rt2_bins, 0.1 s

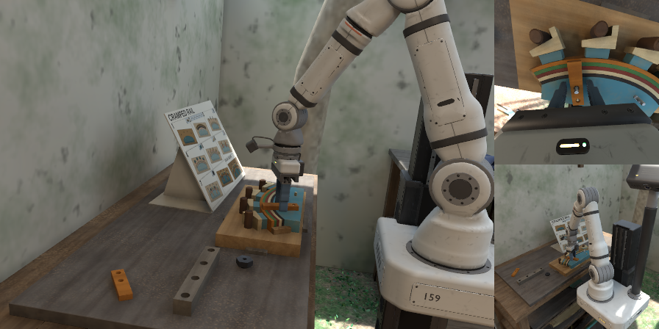R -51 -374 100, 0 0 -100, -94 -35 0, 38. Base. Camera 963 -255 457, -95 -20 -25, -23 97 7

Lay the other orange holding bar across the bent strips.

0 129 128 133 128 128 128 166 128 128 128
